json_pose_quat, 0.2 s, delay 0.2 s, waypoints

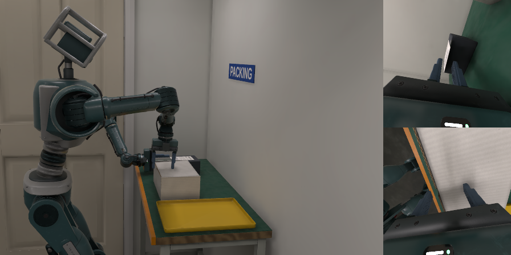R 424 32 117, -6 1 -100, 99 -13 -6, 75. L 517 293 74, 100 -9 0, 0 1 -100, 24. Base. Camera -26 -1606 594, 33 93 -17, 94 -33 3
{"right": {"position": [0.424, 0.032, 0.117], "rotation": [0.023, -0.752, -0.659, 0.019], "gripper": 0.075}, "left": {"position": [0.517, 0.293, 0.074], "rotation": [0.477, -0.476, 0.525, -0.520], "gripper": 0.024}, "base": [0.000, 0.000, 0.000]}

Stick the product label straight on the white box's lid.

{"right": {"position": [0.424, 0.032, 0.115], "rotation": [0.025, -0.752, -0.659, 0.022], "gripper": 0.076}, "left": {"position": [0.537, 0.292, 0.074], "rotation": [0.475, -0.478, 0.524, -0.520]}}
